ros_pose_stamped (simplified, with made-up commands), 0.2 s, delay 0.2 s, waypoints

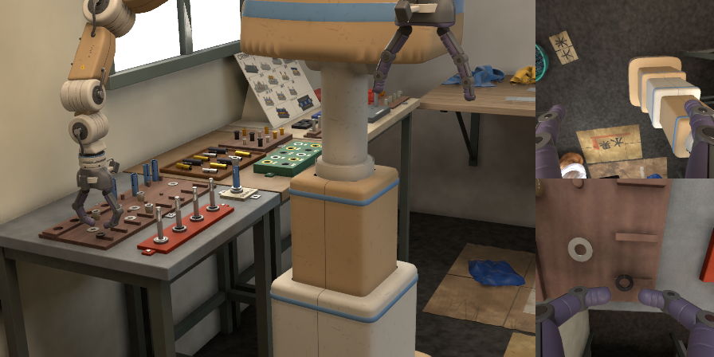R 257 -496 27, 0 0 -100, -11 99 0, 26, tips 0 -22 130, 0 21 131. L 294 285 415, 0 0 -100, 0 -100 0, 126, tips 0 75 146, 0 -74 147. Base. Camera 1383 713 641, -79 -53 -30, -54 84 -3
right_pose: {position: {x: 0.2572, y: -0.4963, z: 0.0274}, orientation: {x: -0.054, y: 0.999, z: 0.000, w: 0.001}}
right_gripper: {position: 0.0258}
right_thumb: {thumb_x: 0.0000, thumb_y: -0.0215, thumb_z: 0.1299}
right_index: {index_x: 0.0000, index_y: 0.0208, index_z: 0.1305}
left_pose: {position: {x: 0.2936, y: 0.2848, z: 0.4148}, orientation: {x: 1.000, y: 0.000, z: -0.001, w: 0.000}}
left_gripper: {position: 0.1261}
left_thumb: {thumb_x: 0.0000, thumb_y: 0.0746, thumb_z: 0.1460}
left_index: {index_x: 0.0000, index_y: -0.0740, index_z: 0.1466}
base: {forward: 0.0000, left: 0.0000, turn_left: 0.000}

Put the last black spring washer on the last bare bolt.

right_pose: {position: {x: 0.2563, y: -0.4963, z: 0.0071}, orientation: {x: -0.058, y: 0.998, z: -0.001, w: -0.002}}
right_gripper: {position: 0.0253}
right_index: {index_x: 0.0000, index_y: 0.0209, index_z: 0.1304}
left_pose: {position: {x: 0.2935, y: 0.2847, z: 0.4147}, orientation: {x: 1.000, y: 0.000, z: 0.000, w: 0.000}}
base: {forward: 0.0001, left: -0.0001, turn_left: 0.001}
